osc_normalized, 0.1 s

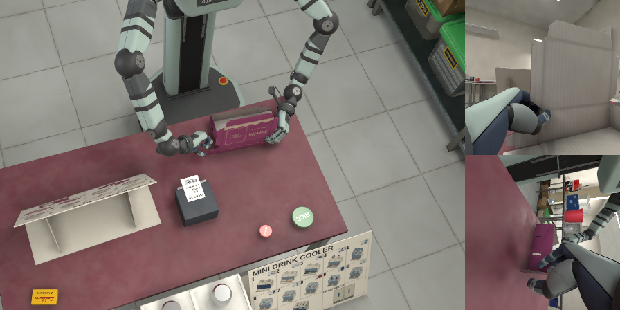R 524 -155 47, 35 45 -82, -69 71 10, 13, tips 12 21 104, 13 57 105, 5 37 62, -8 34 55. L 541 66 49, 23 -86 -46, -91 -3 -40, 0, tips 15 -42 100, 18 -51 105, 4 -47 104, -11 -44 103. Base. Camera 1336 -567 1876, -37 24 -90, 35 93 11

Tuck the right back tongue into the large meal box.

[0.009, 0.023, -0.046, 0.000, 0.000, 0.000, 0.68, 0.000, 0.000, 0.000, 0.000, 0.000, 0.000, 0.000, 0.000, 0.000, 0.000, 0.000, 0.000, 0.000, 0.000, 0.000, 0.000, 0.000, 0.000, 1.00, 0.000, 0.000, 0.000, 0.000, 0.000, 0.000, 0.000, 0.000, 0.000, 0.000, 0.000, 0.000, 0.000, 0.000, 0.000]
